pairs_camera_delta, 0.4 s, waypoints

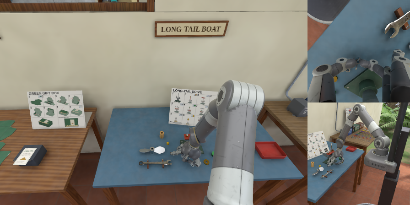R 219 380 959, -5 75 66, -73 -48 49, 8, tips 0 -19 158, 30 105 172, 0 12 160, -30 94 176. Base. Camera 927, 0 -78 -63

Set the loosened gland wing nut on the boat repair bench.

position x=+0 y=+15 z=+12 rotation rx=+0.3 ry=+0.1 rz=+0.0 grip=-8 thumb thumb_x=+0 thumb_y=+4 thumb_z=-2 index index_x=+0 index_y=+3 index_z=-3 middle middle_x=+0 middle_y=-6 middle_z=-3 ring ring_x=+0 ring_y=+0 ring_z=+0 | base forward=+0 left=+0 turn_left=+0.0
